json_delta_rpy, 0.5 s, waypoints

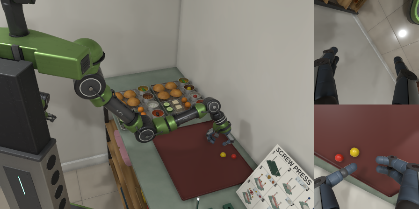R 374 -760 913, 0 1 -100, 17 98 1, 38, tips 0 -28 129, 12 27 130, -12 27 130. L 414 293 734, 37 7 -93, -93 11 -36, 126, tips 0 75 145, 12 -74 147, -12 -74 147. Base. Camera -820 -727 2002, 78 20 -59, 26 -96 3

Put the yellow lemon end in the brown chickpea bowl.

{"right": {"position": {"x": -17.5, "y": -34.8, "z": -4.3}, "rotation": {"roll": -0.7, "pitch": 0.1, "yaw": -4.2}, "thumb": {"thumb_x": 0.0, "thumb_y": -0.4, "thumb_z": 0.2}, "index": {"index_x": 0.0, "index_y": 0.1, "index_z": -0.1}, "middle": {"middle_x": 0.0, "middle_y": 0.6, "middle_z": 0.3}}, "left": {"position": {"x": 0.0, "y": 0.2, "z": -0.1}}}
